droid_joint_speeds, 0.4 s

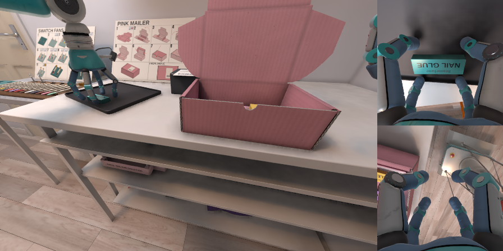R joints 88 58 -59 133 -76 95 125, 315 -165 940, 0 0 -100, -87 50 0, 46, tips 0 -30 123, 30 0 123, 0 29 123, -30 0 123. L joints 66 71 -63 94 -92 86 -23, 491 381 822, -1 1 -100, 52 -86 -2, 76, tips 0 44 123, 44 0 123, 0 -45 123, -45 0 123. Torso joints 345. Base. Head 12 32. Camera 165 18 956, 83 17 -54, 21 -98 0

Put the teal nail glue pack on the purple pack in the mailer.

[0.00, 0.00, 0.00, 0.00, 0.00, 0.00, 0.00, 0.64, 0.000, 0.000, 0.000, 0.000, 0.000, 0.000, 0.000, 0.000, 0.000, 0.000, 0.000, 0.000, 0.03, -0.14, -0.02, -0.19, -0.04, 0.00, -0.06, 0.40, 0.000, 0.000, 0.000, 0.000, 0.000, 0.000, 0.000, 0.000, 0.000, 0.000, 0.000, 0.000, 0.000, 0.000, 0.000, 0.000, 0.00, 0.00]
